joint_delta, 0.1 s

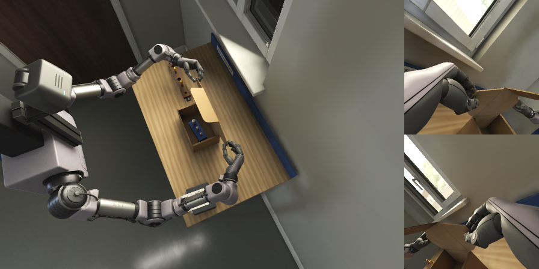R joints 36 21 79 90 -66 18, 659 -195 987, -5 98 -19, 99 8 13, 9, tips 15 35 125, 22 59 125, 5 59 125, -12 59 122, -31 59 109. L joints 36 19 79 88 -66 18, 661 183 987, -6 -98 -20, -99 8 -13, 10, tips 15 -34 124, 21 -59 125, 5 -59 125, -12 -59 122, -30 -56 109. Torso joints 363. Base. Camera 456 -486 2026, 11 34 -93, 93 -38 -3

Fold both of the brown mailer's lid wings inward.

R501497500497501501491t500505500i500495500m500495500r501494500l501495500 L500496500500503496492t500496500i499505500m500505500r500505500l501504500
